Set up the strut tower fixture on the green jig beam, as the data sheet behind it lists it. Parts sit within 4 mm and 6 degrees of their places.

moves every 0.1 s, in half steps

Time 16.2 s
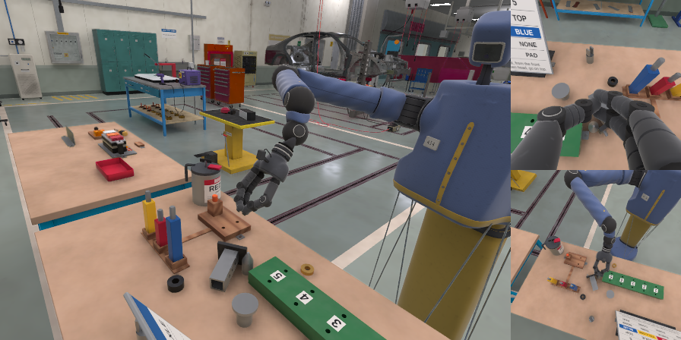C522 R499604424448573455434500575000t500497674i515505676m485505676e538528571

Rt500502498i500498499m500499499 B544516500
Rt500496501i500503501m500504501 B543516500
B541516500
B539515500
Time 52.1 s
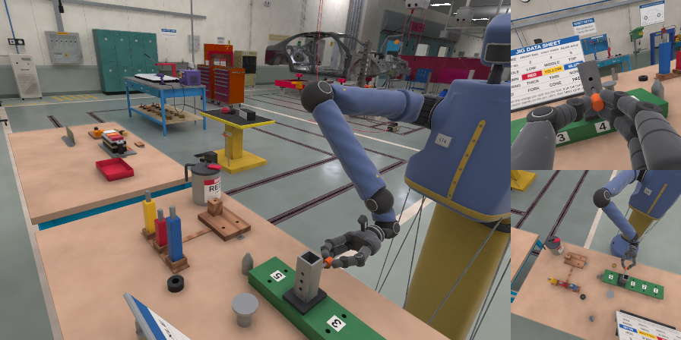C522 R563635411419507442446528579009t500483676i515515678m485514678e562538519

R495498493
R496496491
R496498491
R496498491
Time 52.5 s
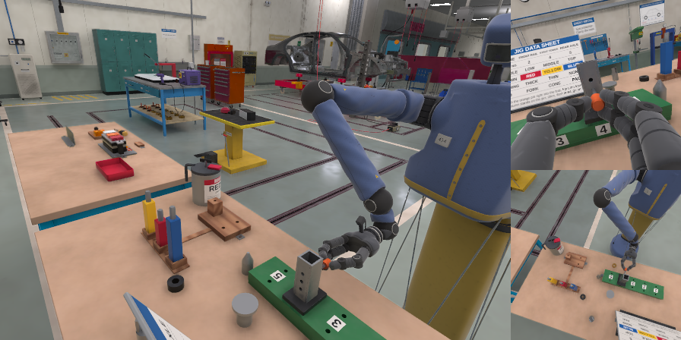C522 R561635409418507442446528579009t500483676i515515678m485514678e563538519

R496498491
R495498493
R493498492
R493496492
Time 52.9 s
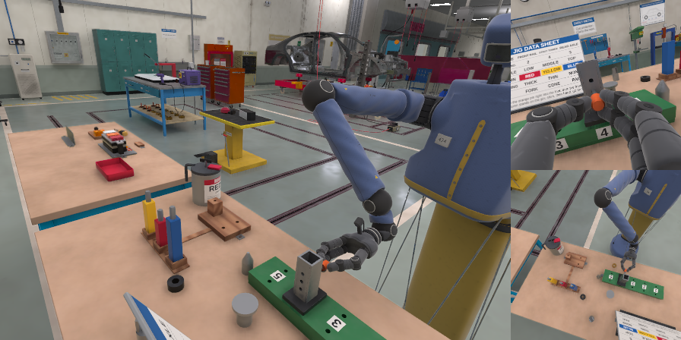C522 R559635407419507442446528579009t500483676i515515678m485514678e563537518

R493496492
R495496493
R496496491
R496498491
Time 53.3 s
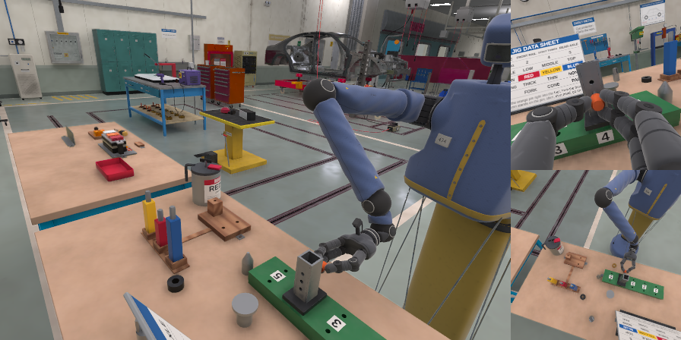C522 R557635406419507442446528579009t500483676i515515678m485514678e564536517

R493498492
R493498492
R496496491
R496498491
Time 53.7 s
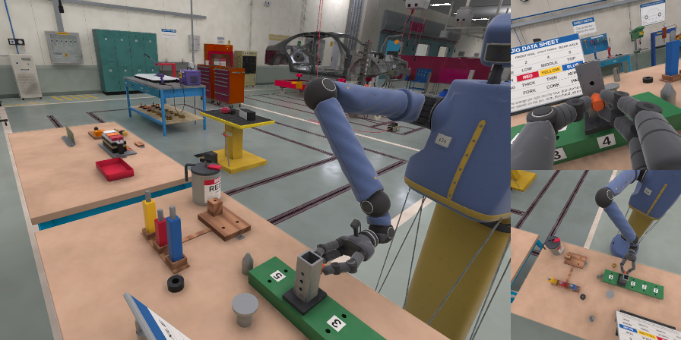C522 R555635404419507442446528579009t500483676i515515678m485514678e564535516

R495498493
R495498493
R495498493
R494498490
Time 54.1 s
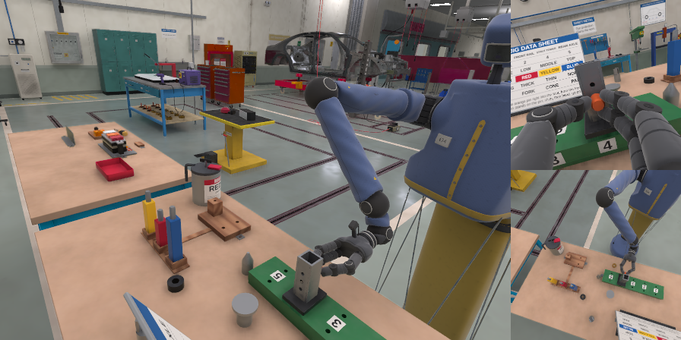C522 R554635402419507442446528579009t500483676i515515678m485514678e565534515

R494498490
R495498493
R495498493
R495498493
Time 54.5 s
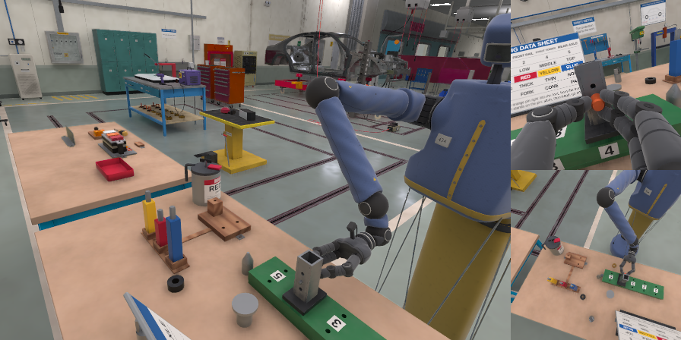C522 R552635401419507442446528579009t500483676i515515678m485514678e566534513

R503498499
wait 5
Rt500512495m500492497
Rt500505498i500495498m500496498
Rt500499500i500501500m500501500
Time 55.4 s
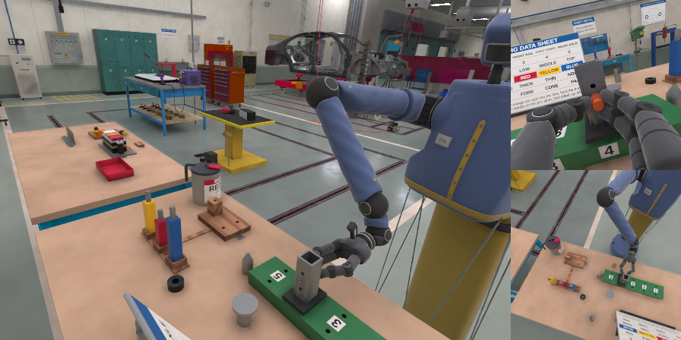C522 R552635401419507442446528579009t500483676i515515678m485514678e566534513

Rt500498500i500502500m500502500
Rt500497500i500503500m500503500
Rt500497500i500503500m500504500
Rt500495500i500504500m500507500
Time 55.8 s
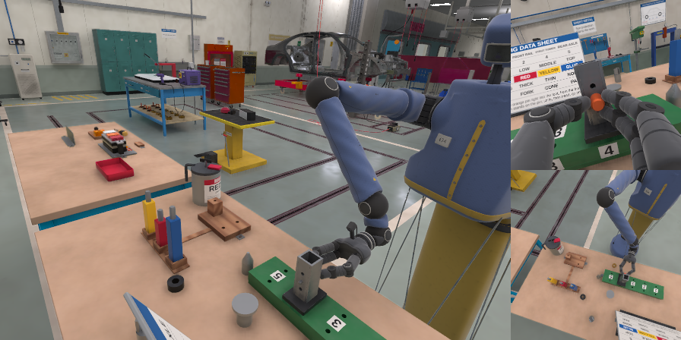C522 R552635401419507442446528579016t500480676i515519678m485517678e566534513

Rt500495501
Rt500495501
Rt500496501m500501500
Rt500499500
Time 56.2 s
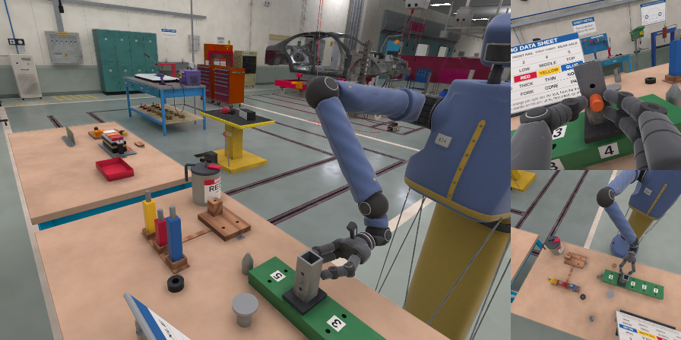C522 R552635401419507442446528579025t500475677i515522678m485523678e565534513

Rt500501500
Rt500502500
Rt500499500i500503500m500502500
R512496507t500490500i500511500m500511500
R525494516t500486500i500515500m500515500
R525488533
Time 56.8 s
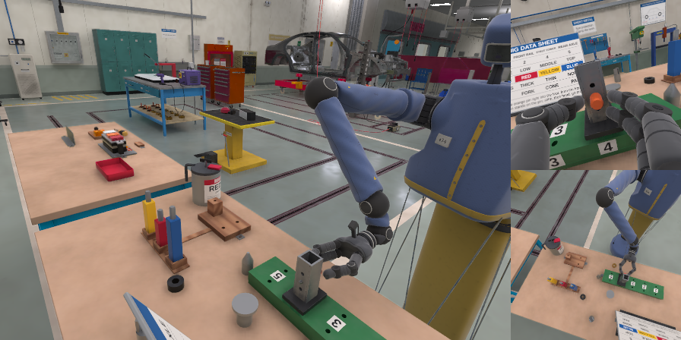C522 R554635403419507442446528580041t500467677i515530678m485531678e565535515

R512480548502502501500i500507500
R483472559504508497500
R451470562507514495500
R430470559508516493500
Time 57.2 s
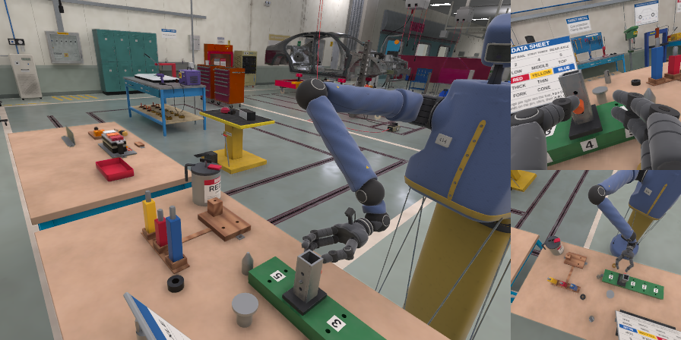C522 R550630415416511448452527583054t500461677i515537678m485538678e557540534

R425470556510518494500
R426470550511518492500
R421472550509516492500
R421474550508514493500
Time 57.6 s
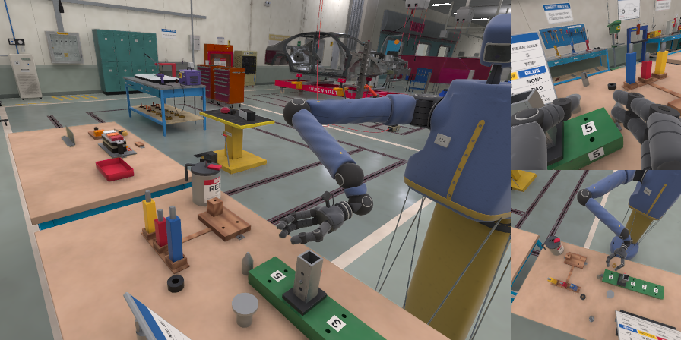C522 R534625427411520460464523591054t500461677i515537678m485538678e552564564

R420470549509514492500
R417474550510512490500
R411476553508510491500
R412474549507506492500e509516549
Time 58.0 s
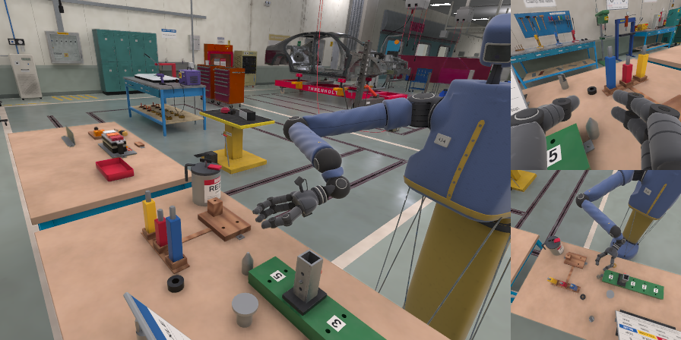C522 R512620440409531471476518595054t500461677i515537678m485538678e556585581

R411474551509504492500e507504548
R414478550509502489500e501480542
R411476553509500489500e493440544
R411480553509496489500
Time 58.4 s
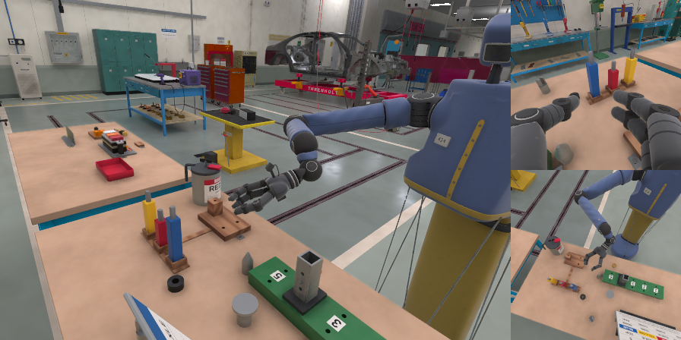C522 R494616451412539475478514597054t500461677i515537678m485538678e556582590

R407480555510492487500
R408484554510488487500
R407484551510484487500
R404486552510482487500
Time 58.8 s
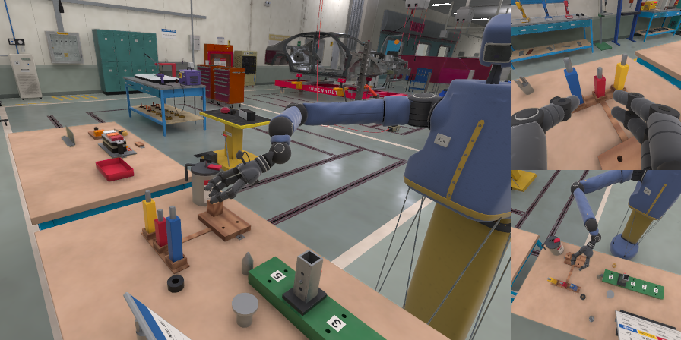C522 R470613464418550471472508596054t500461677i515537678m485538678e556571602

R405488550509478489500
R403494546509476489500
R401498545510474490500
R401504541510472490500
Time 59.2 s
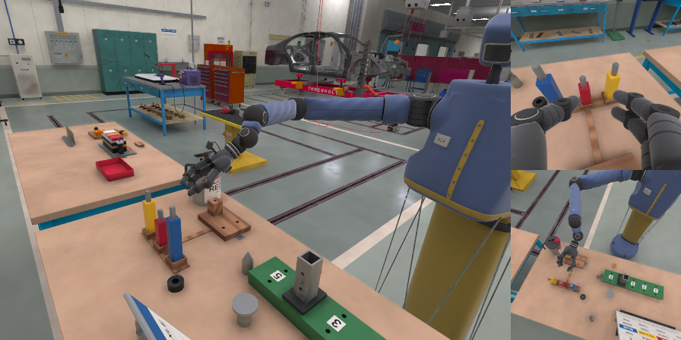C522 R448613475429559463456504590054t500461677i515537678m485538678e557565607

R403512533510472490500e491464472
R410522521509472492500
R426524504510476494500
R448532494509482496500
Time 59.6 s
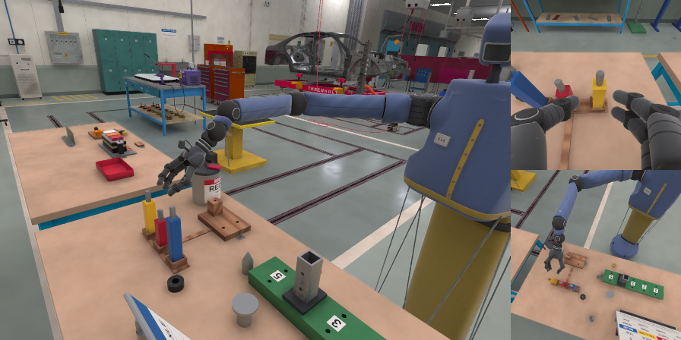C522 R430617480440566455441502580054t500461677i515537678m485538678e555557598

R468520487505488498500
R485512489504492497500e494468450
R497504494e497482469
R503498499e499502486
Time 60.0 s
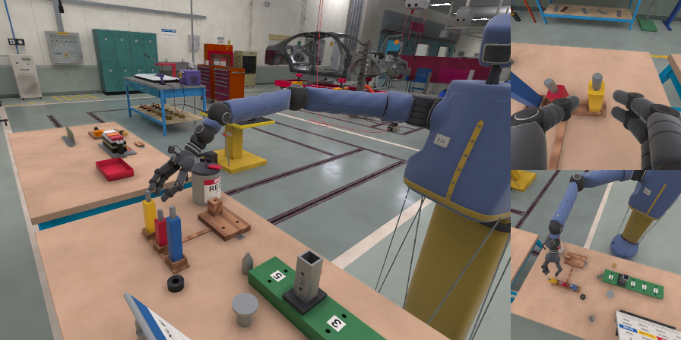C522 R423621478446570452434500575054t500461677i515537678m485538678e553549590

hold
R504500497
R501502494t500505500i500495500m500495500
R497508489
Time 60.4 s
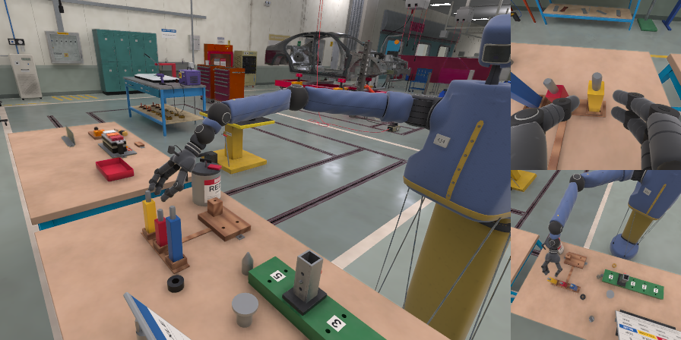C522 R422622478446570452434500575052t500462677i515537678m485537678e553550589

R491514483t500505500i500495500m500495500e496504463
R484522480500502500500t500505500i500495500m500495500e494498449
R479524477t500505500i500495500m500495500e495502440
R482530476t500505500i500495500m500495500e495510435
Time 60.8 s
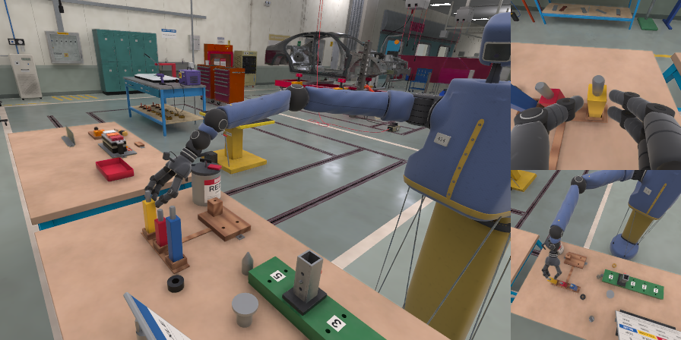C522 R418627474446570452434501575039t500469677i515530678m485530678e552549581

R483522481t500505500i500495500m500495500e497512441
R487514486t500505500i500499500m500495500e498508451
R496508491t500505500i500501500m500495500e499508461
R500500496t500506498i500495499m500495499
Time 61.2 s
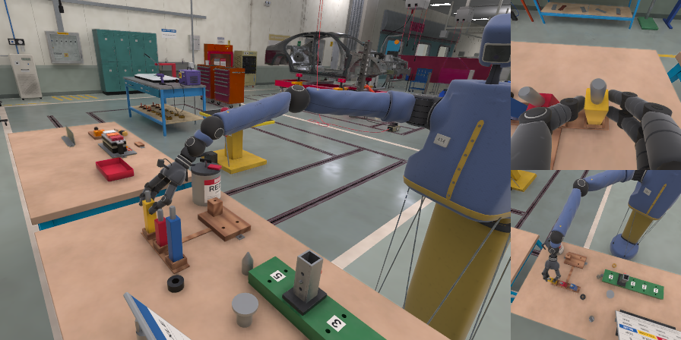C522 R415632471446570453434500575032t500473677i515527678m485527678e552548573

Rt500513495i500488497m500489497
Rt500521491i500482494m500483494
Rt500521491
Rt500522492i500483495m500482494
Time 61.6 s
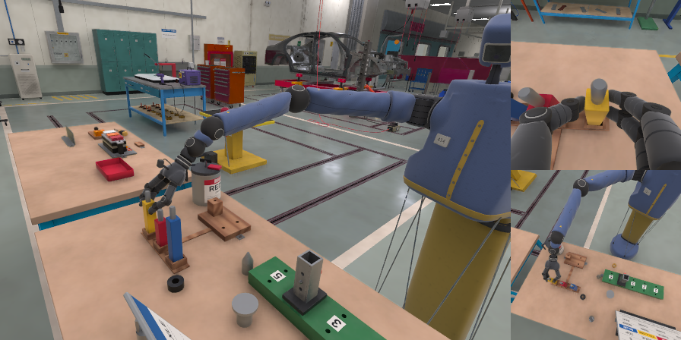C522 R415632470446570453434500575028t500475676i515526678m485526678e552549572

Rt500521492
hold
hold
R504494500
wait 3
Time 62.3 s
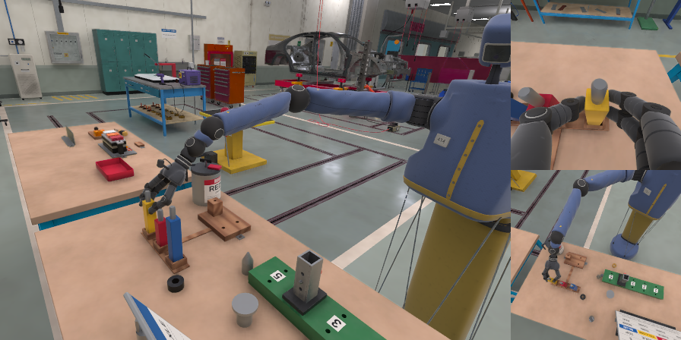C522 R415632471446570453434500575028t500475676i515526678m485526678e552548573

R504478497e501494487
R503462499e503474483
R504444500e502472485
R507438499
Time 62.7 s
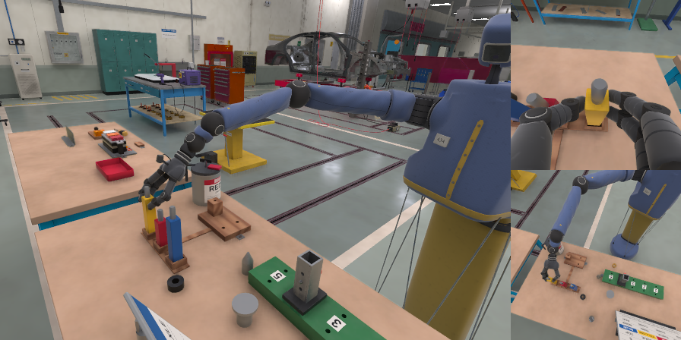C522 R415627471446570453434500575028t500475676i515526678m485526678e552543573

R504432500
R508432498
R516420493
R527410485
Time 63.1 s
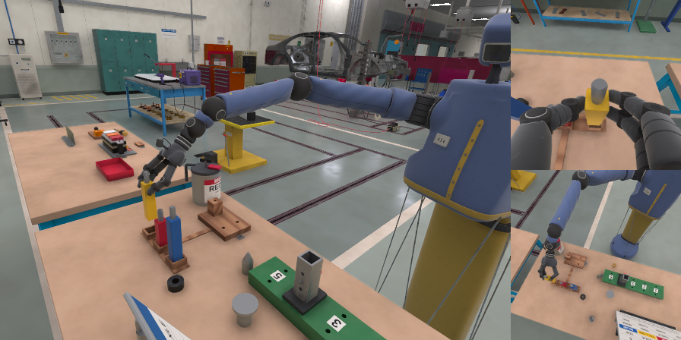C522 R416613471446570453434500575028t500475676i515526678m485526678e553534574

R538404478
R551406471
R564414465
R569424459
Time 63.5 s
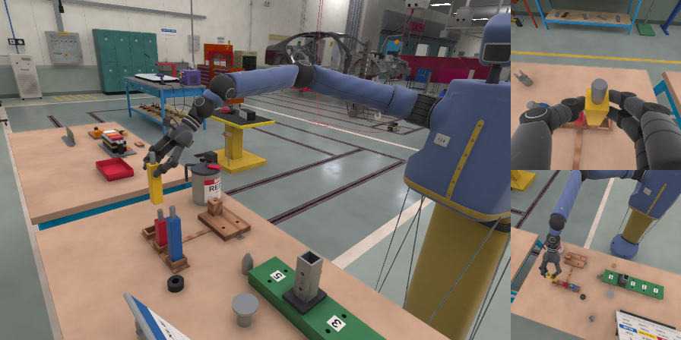C522 R426592464446569453434500576028t500475676i515526678m485526678e556521578

R574432454
R580440451
R586450450
R587456448
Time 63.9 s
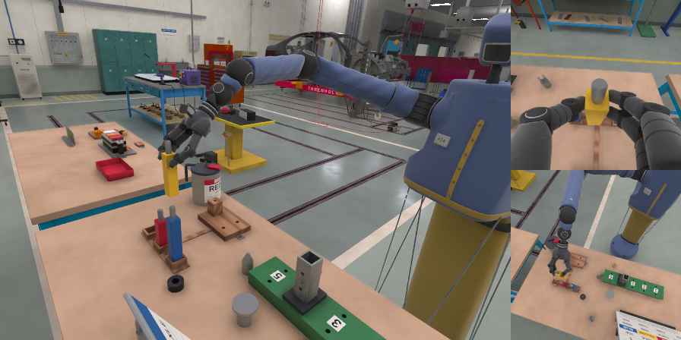C522 R443580454446569453435500576028t500475676i515526678m485526678e559512580

R589460447
R592466446
R593472445
R591476444
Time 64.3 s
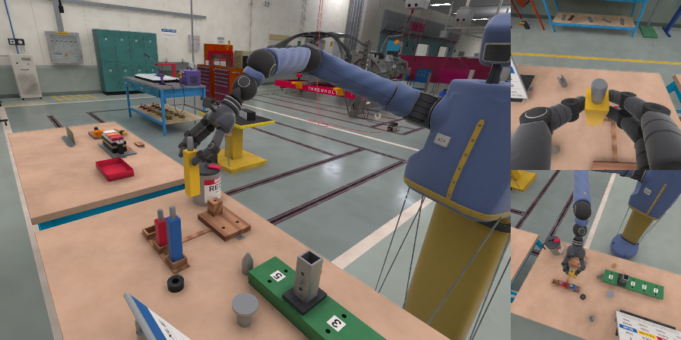C522 R462573442446569453434500576028t500475676i515526678m485526678e561506579

R593482445
R593484445e500498475
R593486445
R595490446
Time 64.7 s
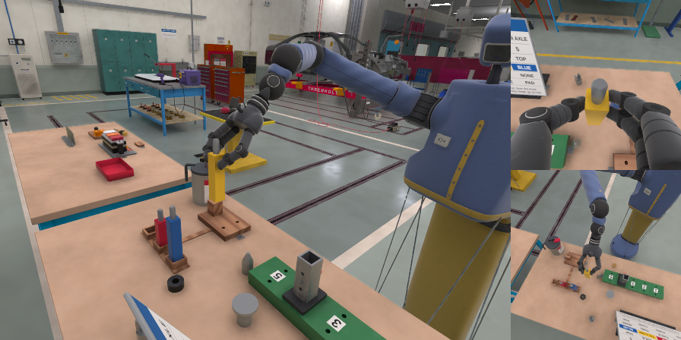C522 R480570432446569453434501576028t500475676i515526678m485526678e562503575

R593492445
R596494444502498501500
R593498445
R594500443
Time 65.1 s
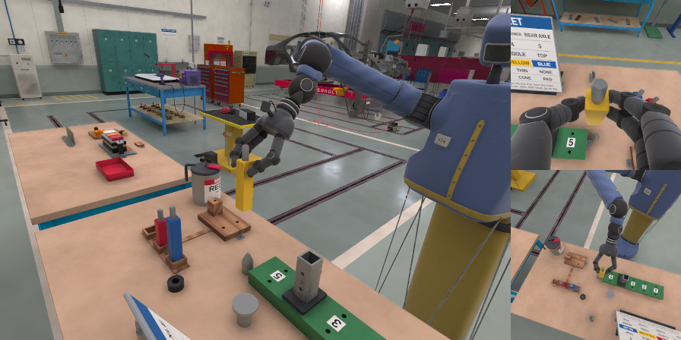C522 R502570418446569452434500575028t500475676i515526678m485526678e563499566

R593504445
R596506444
R592510446e509492443
R592512446e511494440
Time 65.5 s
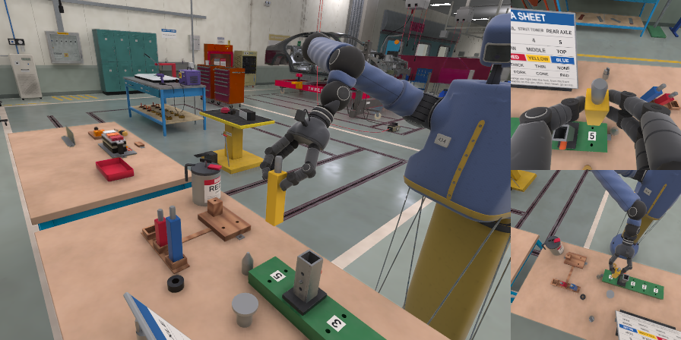C522 R522573406446569452434500575028t500475676i515526678m485526678e566496554

R589518447e509500439
R583522450e508506440
R566528461e505510450
R551536471e501518462
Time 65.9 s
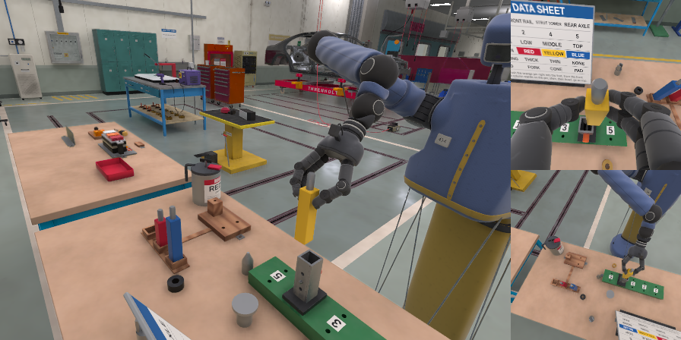C522 R539578396446569453434500575028t500475676i515526678m485526678e568496541

R529532484i500482494m500481493e497520477
R515524494e494518490
R508510498e495514497
Re496510500
